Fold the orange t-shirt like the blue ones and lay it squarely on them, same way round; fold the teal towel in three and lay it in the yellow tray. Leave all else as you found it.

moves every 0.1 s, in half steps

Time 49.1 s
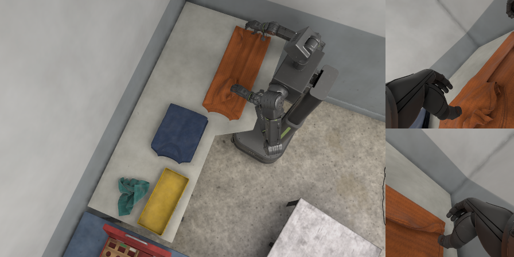C574 R583981560473595518421468552040t512513604i518566606m503566606r490566602l477567592e682952511 L556977450463588530568547444040t513487604i517434605m503435605r490434602l477432591e601949349

R476506455493486488500 L433498582488518486500
R477504454491486486500 L436496582487518485500
R477506454491486486500 L440496584487518485500
R479506453491486486500 L443496584488518486500
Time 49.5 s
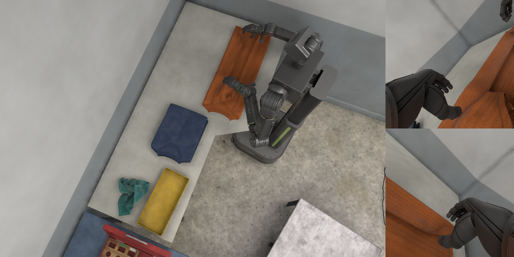C574 R580982552480597512415476547040t512513604i518566606m503566606r490566602l477567592e679952513 L545977463473593526565538434040t513487604i517434605m503435605r490434602l477432591e583957362

R477506451493486488500 L445496584488518486500e401512590
R479506450494488489500 L450498586487518487500
R478506448494488489500 L452502587487516487500
R479508447497490490500 L456506588485516489500
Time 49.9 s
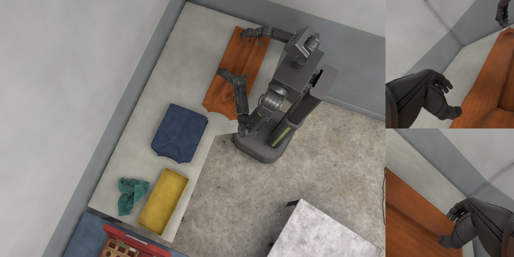C574 R576983544485599507410484541040t512513604i518566606m503566606r490566602l477567592e676953515 L536977477482596521560528425040t513487604i517434605m503435605r490434602l477432591e568959377

R479508447497490490500 L461510590485514489500
R481510446497490490500 L462514592487514490500
R479510447495490491500 L466520593487514490500
R480512444495490491500 L468526597487514490500
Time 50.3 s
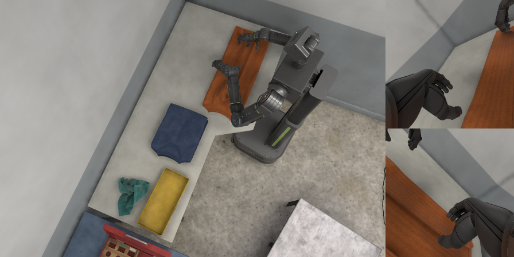C574 R573985536491599505407490536040t512513604i518566606m503566606r490566602l477567592e672955514 L530980492490598514555517418040t513487604i517434605m503435605r490434602l477432591e559957394

R478512443495490491500 L473528598485514489500e446460604
R480512444497490490500 L473532598485514489500e446452604
R480512444497490490500 L476532596485514492500e458448605
R482512447495490491500 L479532590488512492500
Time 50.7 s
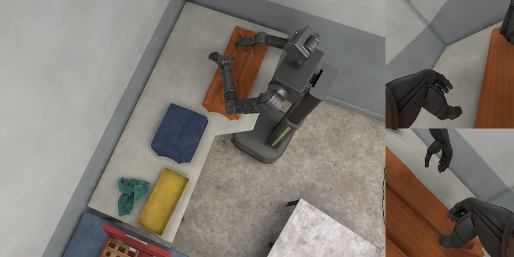C574 R569987527496600502405496531040t512513604i518566606m503566606r490566602l477567592e667957512 L525985508497600505549506413040t513487604i517434605m503435605r490434602l477432591e551950412

R484510453496492493500 L486528577489510493500
R488508463496494495500 L492522559492508494500
R494504477 L497514537
hold
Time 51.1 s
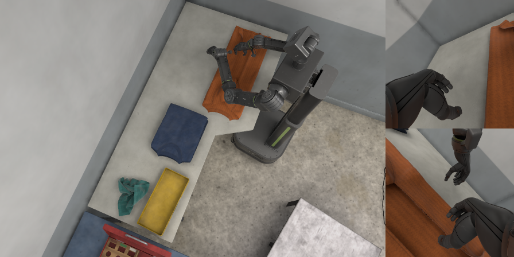C574 R567989521500600500404500528040t512513604i518566606m503566606r490566602l477567592e663959510 L523989519501600500544500410040t513487604i517434605m503435605r490434602l477432591e550944425

R501498494500498500500
hold
R500498497
hold
hold
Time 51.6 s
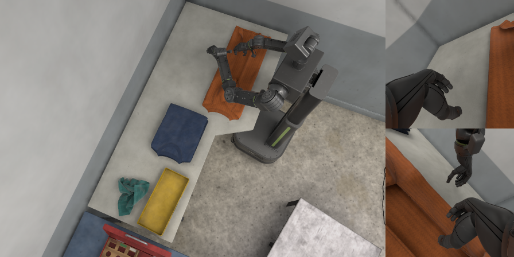C574 R567989520500600500404500527040t512513604i518566606m503566606r490566602l477567592e663959510 L523989520501600500544500410040t513487604i517434605m503435605r490434602l477432591e550944426

B500500499
B501496491
B502490475
B504482457
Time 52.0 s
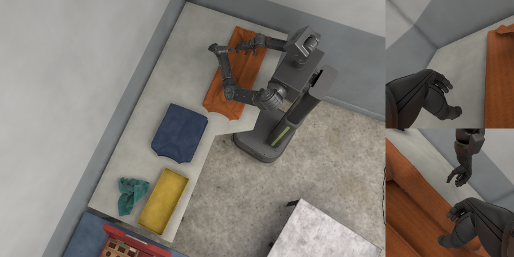C574 R572989525500600500405500531040t512513604i518566606m503566606r490566602l477567592e666959511 L528989527501600500540500408040t513487604i517434605m503435605r490434602l477432591e551944430

B505477443
B506473435
B505472431
B505472434
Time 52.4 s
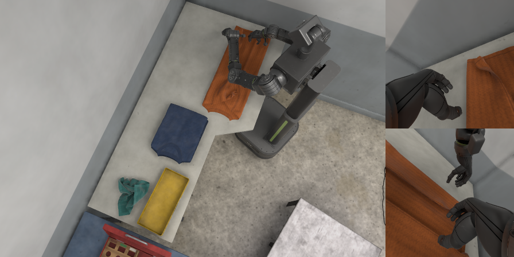C574 R596989547500600500413500549040t512513604i518566606m503566606r490566602l477567592e684959514 L553989557501600500522500402040t513487604i517434605m503435605r490434602l477432591e556944455

B505476442
B504482455
B502489472
B501496489
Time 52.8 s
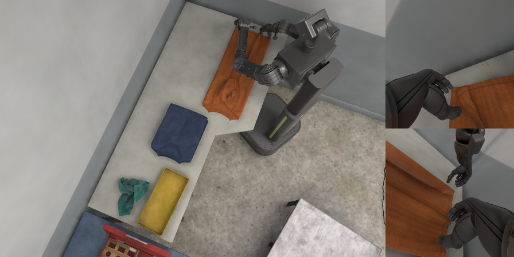C574 R612989557500600500419500558040t512513604i518566606m503566606r490566602l477567592e698959514 L571989572500600500511499401040t513487604i517434605m503435605r490434602l477432591e563944473

hold
hold
hold
hold
